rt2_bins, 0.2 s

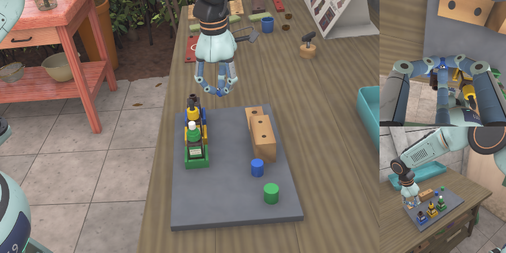R 411 428 928, 1 0 -100, -2 -100 0, 12, tips 0 -13 146, 11 7 146, -13 7 144. Camera 624 -333 1423, -30 74 -60, 95 28 -12

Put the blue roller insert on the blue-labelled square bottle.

0 101 120 141 128 128 128 255 128 129 128 128 128 128 128 128 128
